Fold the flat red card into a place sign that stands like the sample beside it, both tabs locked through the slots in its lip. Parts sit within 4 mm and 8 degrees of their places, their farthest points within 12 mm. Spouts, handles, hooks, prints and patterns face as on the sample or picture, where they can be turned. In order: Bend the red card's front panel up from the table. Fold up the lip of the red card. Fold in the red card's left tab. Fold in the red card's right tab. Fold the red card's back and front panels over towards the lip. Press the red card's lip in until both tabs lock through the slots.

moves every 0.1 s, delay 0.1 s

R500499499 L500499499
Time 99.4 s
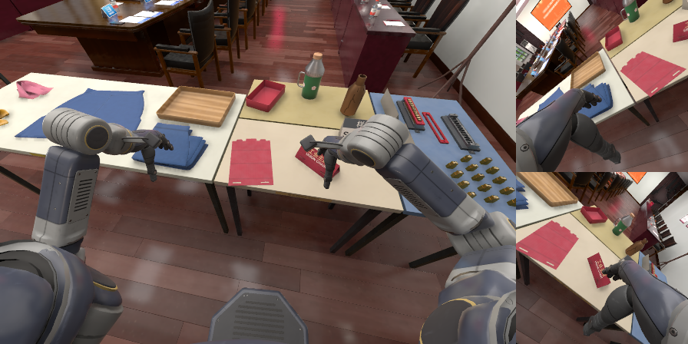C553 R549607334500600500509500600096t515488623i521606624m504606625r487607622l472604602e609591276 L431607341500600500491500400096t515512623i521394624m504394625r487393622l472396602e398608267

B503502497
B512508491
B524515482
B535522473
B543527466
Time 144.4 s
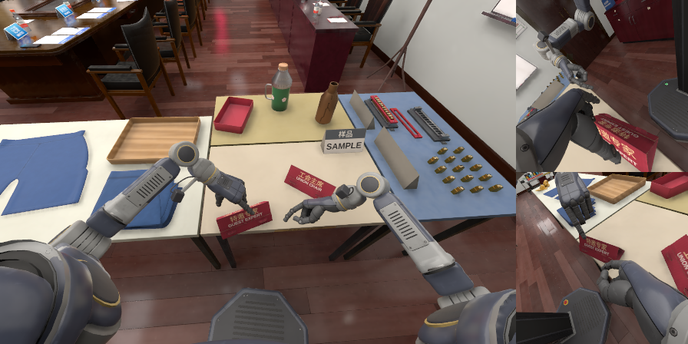C553 R536646303462568438437530571000t533578595i528610621m505540564r490538558l478537554e604613247 L483642321508600497405509531072t515512623i515395624m506457574r490460566l478461559e404607279

done
